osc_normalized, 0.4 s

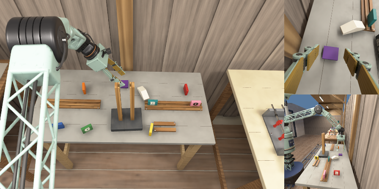R 1008 -122 70, -1 -56 -83, -100 1 0, 78. Base. Camera 232 -202 1017, 57 -4 -82, -2 -100 4

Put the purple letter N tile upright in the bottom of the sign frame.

[0.002, 0.022, -0.002, -0.124, -0.016, -0.002, 0.12, 0.000, 0.000, 0.000]
